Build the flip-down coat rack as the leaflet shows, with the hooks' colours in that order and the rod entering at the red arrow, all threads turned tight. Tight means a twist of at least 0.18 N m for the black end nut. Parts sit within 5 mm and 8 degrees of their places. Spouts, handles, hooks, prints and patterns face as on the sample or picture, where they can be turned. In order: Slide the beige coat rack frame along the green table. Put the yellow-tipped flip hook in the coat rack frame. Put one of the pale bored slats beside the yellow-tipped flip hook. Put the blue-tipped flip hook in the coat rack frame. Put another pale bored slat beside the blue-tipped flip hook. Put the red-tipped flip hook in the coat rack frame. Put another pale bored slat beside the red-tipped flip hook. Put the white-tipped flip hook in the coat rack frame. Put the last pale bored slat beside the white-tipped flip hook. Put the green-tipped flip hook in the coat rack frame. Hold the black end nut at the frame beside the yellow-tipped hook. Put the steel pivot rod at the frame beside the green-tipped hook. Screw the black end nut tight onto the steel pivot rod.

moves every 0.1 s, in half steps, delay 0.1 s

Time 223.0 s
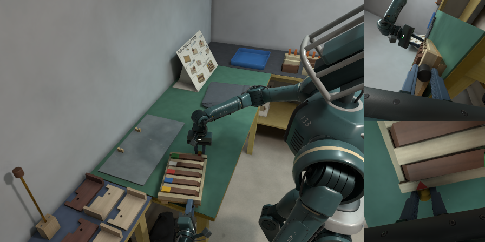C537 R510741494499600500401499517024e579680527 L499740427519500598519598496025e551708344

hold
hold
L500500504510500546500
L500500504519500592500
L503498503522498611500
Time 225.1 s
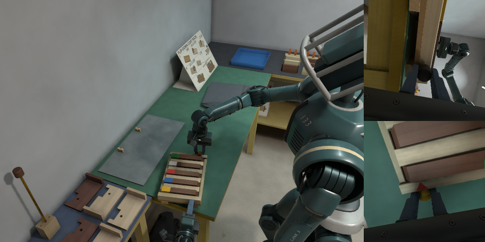C537 R510741494499600500401499516024e579680526 L499740427519500598518402497025e557714355

L503502503521500613500
L503502503521500613500
L501502503521500613500
L501502503521500613500
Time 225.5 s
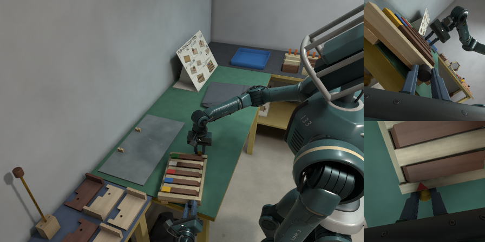C537 R510741493499600500401499516024e579680526 L499740427519500598585449484025e558715357

L501502503522500611500
L501502503522500611500e505506513
L501502503521500613500
L501502503521500613500
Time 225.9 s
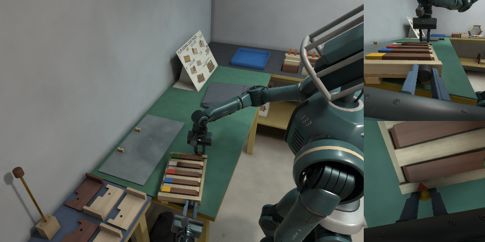C537 R510741493499600500401499517024e579680526 L499740427518500598593531482025e558716359

L501502503520500606500
L501502503511500567500
L501500503504500524500
hold
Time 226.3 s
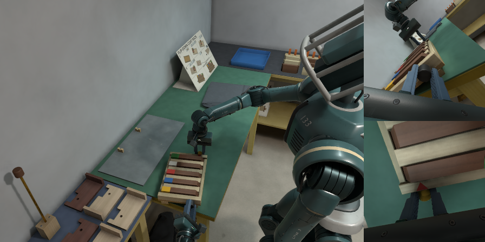C537 R510741493499600500401499517024e579681526 L499740427518500598551585490025e559717360

hold
L502500501
L502500496
L499500493
L498500490
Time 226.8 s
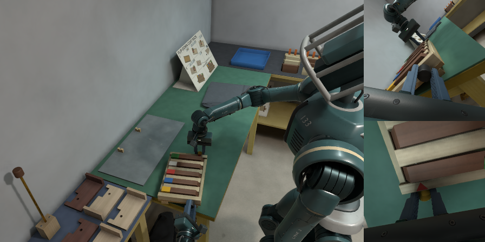C537 R510741493499600500401499516024e578681526 L499740427518500598550586491025e559717360

L499500488
hold
hold
hold
L499502497490500454500e498500504
